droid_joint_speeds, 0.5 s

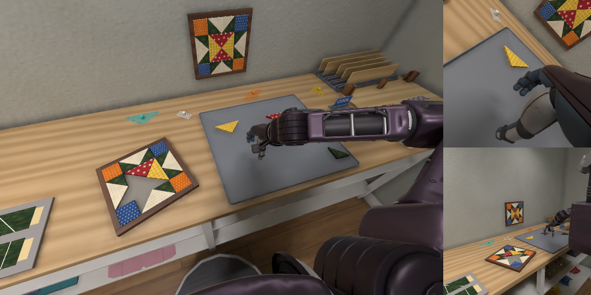R joints 108 73 -124 136 44 -60 76, 421 -230 81, 0 1 -100, 100 1 0, 59, tips 13 3 105, 20 76 105, 5 75 105, -8 34 56, -18 33 50. Torso joints 624. Base. Head -17 52. Camera 123 -25 518, 59 -18 -78, -29 -96 0

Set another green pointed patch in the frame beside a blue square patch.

[0.04, 0.78, 0.17, -0.39, 0.71, 0.34, -1.54, 0.26, 0.000, 0.000, 0.000, 0.000, 0.000, 0.000, 0.000, 0.000, 0.000, 0.000, 0.000, 0.000, 0.000, 0.000, 0.000, 0.000, 0.000, 0.000, 0.000, 0.00, 0.00]
